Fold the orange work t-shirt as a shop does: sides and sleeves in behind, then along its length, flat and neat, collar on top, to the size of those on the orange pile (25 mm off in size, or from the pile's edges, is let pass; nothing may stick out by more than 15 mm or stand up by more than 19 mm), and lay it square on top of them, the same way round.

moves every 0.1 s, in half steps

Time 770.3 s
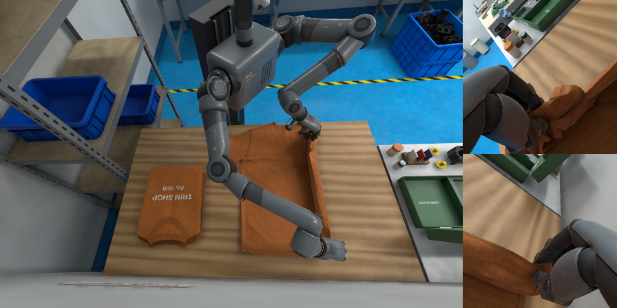C561 R572720267514599498598485485000t517548619i525559624m506556624r487553621e475669329 L569708384502600500402502519000t516453620i525438625m506439625r487446621e606624442

R479514500501492501500 L460532501500492500500
R482518501501492504500 L466536501501492499500
R484520501501492504500 L469540501499494499500
R486520499500490503500 L474542502499494499500
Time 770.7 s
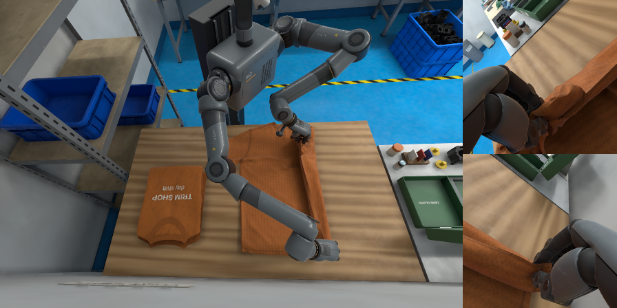C561 R567723267512599500599488491000t517548619i525559624m506556624r487553621e475669329 L561716384503600500401503513000t516453620i525438625m506439625r487446621e602631433

R489522500500490503500 L480544502500492500500
R492522500500492503500 L487546501500492500500
R496520501500492503500 L492544500500492500500e485528481
R500512500 L496528501e489512488
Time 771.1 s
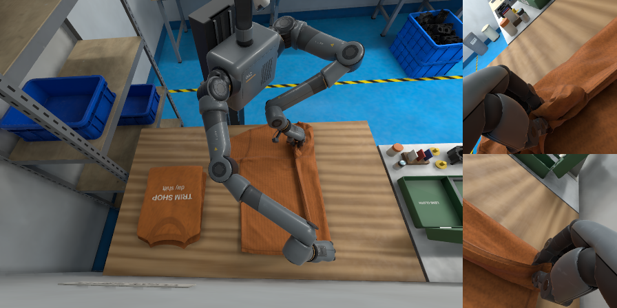C561 R565728267511599500599490498000t517548619i525559624m506556624r487553621e478670330 L558726384503600500400503507000t516453620i525438625m506439625r487446621e598639428

L500508500e499502496
hold
hold
hold
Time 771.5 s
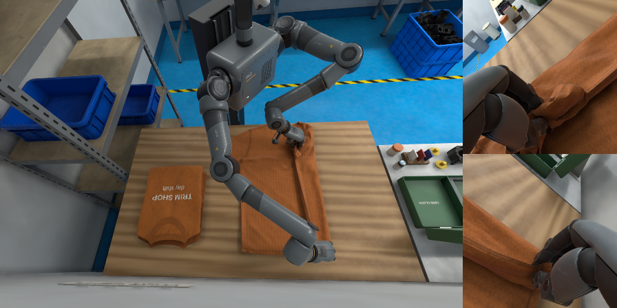C561 R566729267510599500599490499000t517548619i525559624m506556624r487553621e478670330 L558727384503600500400503507000t516453620i525438625m506439625r487446621e598639427

hold
hold
R494500500 L497502500
R489502500500500503500 L496506501499498501500
R487504501501500507500 L496510501498498504500
